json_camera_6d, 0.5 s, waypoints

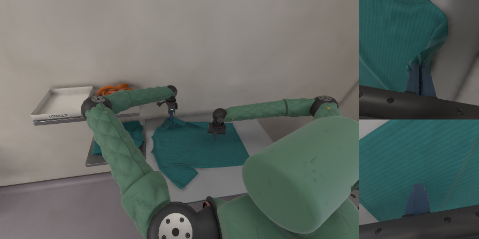R 236 130 1122, -2 74 67, -99 -10 8, 0. L -61 -16 1205, -1 79 62, -13 -61 78, 3. Base. Camera 966, 2 -74 -67
{"right": {"position": [0.236, 0.130, 1.122], "rotation": [-0.130, 0.665, -0.735, -0.991, -0.101, 0.084], "gripper": 0.000}, "left": {"position": [-0.061, -0.016, 1.205], "rotation": [-0.991, 0.075, -0.112, -0.135, -0.613, 0.778], "gripper": 0.003}, "base": [0.000, 0.000, 0.000]}

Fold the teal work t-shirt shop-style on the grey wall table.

{"right": {"position": [0.313, 0.100, 1.167], "rotation": [-0.207, 0.654, -0.727, -0.978, -0.151, 0.142], "gripper": 0.000}, "left": {"position": [-0.058, 0.026, 1.187], "rotation": [-0.991, 0.074, -0.114, -0.135, -0.548, 0.826], "gripper": 0.000}, "base": [0.000, 0.000, 0.000]}
